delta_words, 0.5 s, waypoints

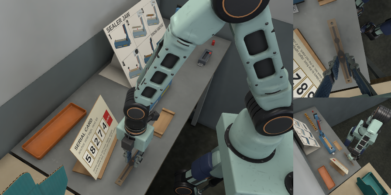R 15 774 446, 0 100 0, 88 0 -48, 21. Base. Camera 841, 6 72 69, 100 -8 0

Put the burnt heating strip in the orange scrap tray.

R left 69 up 141 away 33 cw 1 close 10 B500500500
